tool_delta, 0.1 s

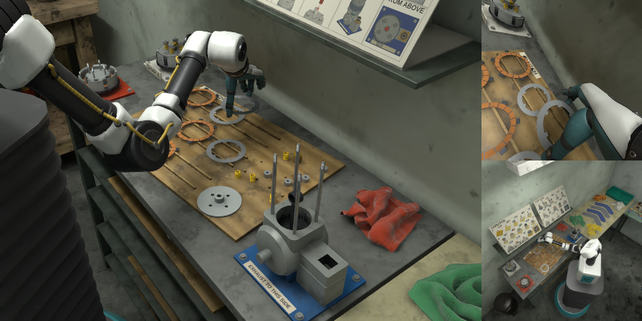R -4 659 1104, 0 100 1, 36 -1 93, 96, tips 16 -20 119, 23 110 123, 4 91 125, -15 125 114, -28 111 98. Base. Camera 759, 0 61 79, 100 0 0

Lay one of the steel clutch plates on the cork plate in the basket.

R552500483500500517500t499502500i500503498m500496500r500500500 B500500500
